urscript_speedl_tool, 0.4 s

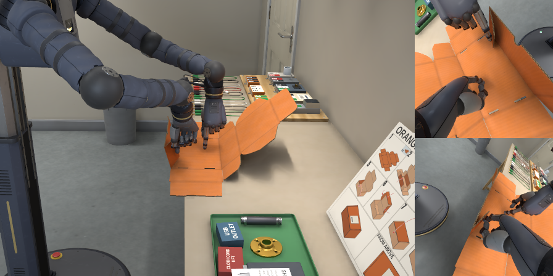R -73 609 1278, -2 97 -26, 9 26 96, 0, tips 32 78 94, 28 111 121, 5 40 64, -10 38 59, -22 38 54. L 16 620 1492, -7 85 52, -10 -52 85, 0, tips 32 -78 95, 29 -109 121, 6 -40 63, -10 -37 59, -22 -37 55. Base. Camera 1505, 1 40 92, 100 -3 0

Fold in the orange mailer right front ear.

speedl(in_tool([-0.009, -0.016, -0.016, 0.03, 0.03, 0.06]), a=5) # right
rq_move(255) # right
set_thumb([0.000, 0.000, 0.000]) # right
set_index([0.000, 0.000, 0.000]) # right
set_middle([0.000, 0.000, 0.000]) # right
set_ring([0.000, 0.000, 0.000]) # right
set_little([0.000, 0.000, 0.000]) # right
speedl(in_tool([0.000, 0.000, 0.000, 0.00, 0.00, 0.00]), a=5) # left
rq_move(255) # left
set_thumb([0.000, 0.000, 0.000]) # left
set_index([0.000, 0.000, 0.000]) # left
set_middle([0.000, 0.000, 0.000]) # left
set_ring([0.000, 0.000, 0.000]) # left
set_little([0.000, 0.000, 0.000]) # left
set_base([0.000, 0.000, 0.000])
